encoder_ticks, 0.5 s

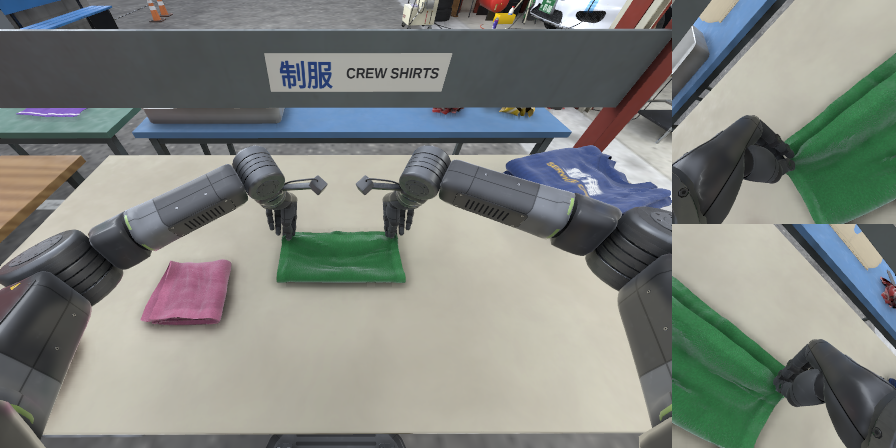R joints 79 37 -83 96 61 -78 56, 516 -135 856, -28 -2 -96, 96 7 -28, 0, tips 14 43 123, 21 47 125, 4 51 127, -13 47 122, -28 49 110. L joints 69 32 -69 95 53 -87 54, 515 115 856, -28 2 -96, -96 6 28, 0, tips 16 -38 125, 22 -53 126, 4 -49 126, -12 -47 122, -27 -49 109. Torso joints 267. Base. Head 0 45. Camera 105 0 1355, 66 0 -75, 0 -100 0
2947,2463,1107,3141,2741,1165,2691,0,14,43,123,21,47,125,4,51,127,-13,47,122,-28,49,110,2835,2407,1262,3132,2649,1063,2660,0,16,-38,125,22,-53,126,4,-49,126,-12,-47,122,-27,-49,109,267,0,0,2048,2048,2561

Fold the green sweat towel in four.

2945,2460,1107,3130,2738,1170,2686,0,22,84,96,18,23,111,5,34,118,-13,47,122,-28,49,110,2834,2403,1262,3123,2648,1067,2655,0,22,-86,96,18,-23,110,5,-35,118,-12,-46,121,-27,-49,109,267,0,0,2048,2048,2560
